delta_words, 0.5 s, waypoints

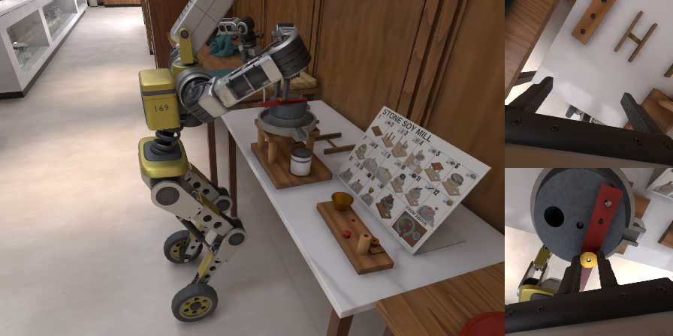R 107 414 1127, 0 100 1, 74 1 -68, 25. L 15 445 1527, 20 97 16, 62 0 -79, 110. Base. Camera 697, 0 54 84, 100 -1 0

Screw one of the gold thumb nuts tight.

R right 4 near 3 cw 51 close 25 L right 0 B500500500
